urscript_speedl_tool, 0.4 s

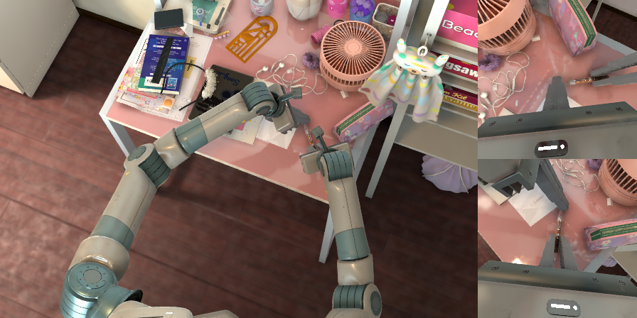R 94 1772 694, -15 85 51, 96 0 29, 12. L 68 1770 787, 49 86 15, 29 0 -96, 0. Camera 1791, -6 93 35, 100 7 0

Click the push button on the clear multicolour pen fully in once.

speedl(in_tool([0.000, 0.001, -0.001, 0.01, 0.01, 0.00]), a=5) # right
rq_move(238) # right
speedl(in_tool([-0.002, 0.037, 0.001, 0.00, 0.00, 0.00]), a=5) # left
rq_move(255) # left
